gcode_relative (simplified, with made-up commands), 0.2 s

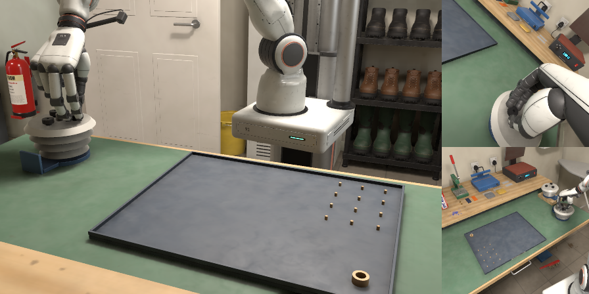R 617 -290 943, -1 2 -100, 93 36 0, 13, tips 14 47 175, 34 78 177, 9 84 178, -14 61 79, -31 59 72. Base. Camera 1359 527 1263, -81 -46 -36, -50 87 0

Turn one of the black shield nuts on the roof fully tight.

G91 G1 X0.0 Y-0.3 Z-0.5 A0.0 B0.0 C1.3 S0.6
M100 (thumb) 1.3 0.2 0.9
